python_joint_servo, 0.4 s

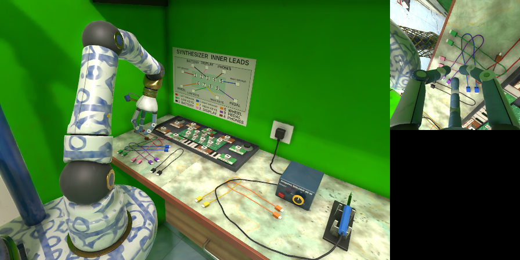R joints -47 30 -14 92 18 77 22, 365 293 985, -35 -2 -94, 93 9 -35, 20, tips 0 -18 146, 16 9 146, -15 9 147. Torso joints 524. Base. Camera -34 -445 1427, 61 63 -47, 73 -68 3
arm.servo_j([-0.823, 0.527, -0.242, 1.608, 0.311, 1.345, 0.385])
arm.gripper.move(0.020)
arm.move_thumb(0.000, -0.018, 0.146)
arm.move_index(0.016, 0.009, 0.146)
arm.move_middle(-0.015, 0.009, 0.147)
torso.move(0.524)
base.move(0.000, 0.000, 0.000)

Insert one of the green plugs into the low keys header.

arm.servo_j([-0.781, 0.709, -0.170, 1.513, 0.422, 1.494, 0.389])
arm.move_index(0.015, 0.009, 0.147)
arm.move_middle(-0.016, 0.009, 0.147)
